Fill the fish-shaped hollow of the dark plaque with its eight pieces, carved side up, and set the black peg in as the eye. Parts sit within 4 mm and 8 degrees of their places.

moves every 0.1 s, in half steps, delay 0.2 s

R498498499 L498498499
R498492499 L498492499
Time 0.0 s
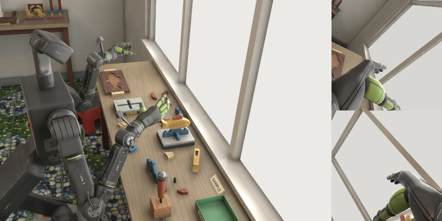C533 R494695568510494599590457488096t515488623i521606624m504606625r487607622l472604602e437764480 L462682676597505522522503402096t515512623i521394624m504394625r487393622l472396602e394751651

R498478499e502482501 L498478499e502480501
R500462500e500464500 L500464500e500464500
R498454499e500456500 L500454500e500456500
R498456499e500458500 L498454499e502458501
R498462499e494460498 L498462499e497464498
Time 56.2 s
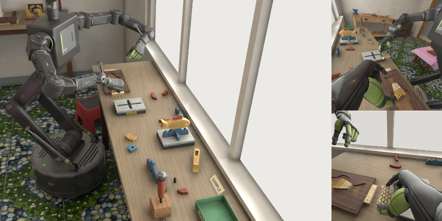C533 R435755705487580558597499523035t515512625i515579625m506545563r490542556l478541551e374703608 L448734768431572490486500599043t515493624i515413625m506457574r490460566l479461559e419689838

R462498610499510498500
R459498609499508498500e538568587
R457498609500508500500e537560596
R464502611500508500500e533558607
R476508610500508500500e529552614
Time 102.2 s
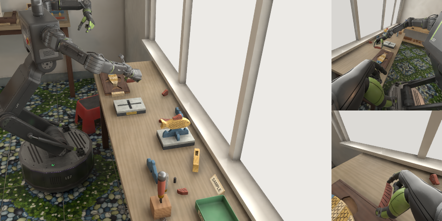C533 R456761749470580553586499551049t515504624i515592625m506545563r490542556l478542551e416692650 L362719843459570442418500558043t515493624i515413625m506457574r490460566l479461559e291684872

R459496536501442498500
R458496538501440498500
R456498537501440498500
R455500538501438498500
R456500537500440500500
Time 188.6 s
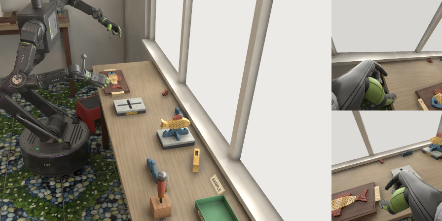C533 R419746703518569571597500475016t515525624i515569625m506543574r490540566l478539559e313728661 L417733858520568430404500473034t515487625i515419625m506457574r490460566l479461559e316680914

hold
hold
hold
hold
hold
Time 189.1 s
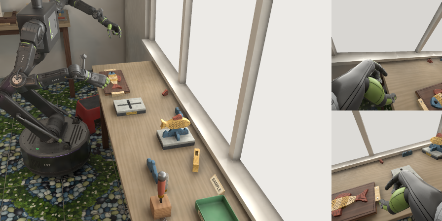C533 R419746703518569571597500475016t515525624i515569625m506543574r490540566l478539559e313728661 L417733858520568430404500473034t515487625i515419625m506457574r490460566l479461559e316680914

done
